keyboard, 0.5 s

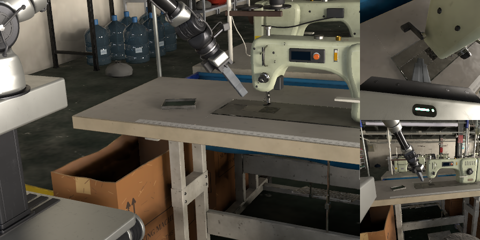R 166 482 1818, 56 81 16, 28 0 -96, 0. Camera 1299, -2 30 96, 100 6 0

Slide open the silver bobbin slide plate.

> d4 f4
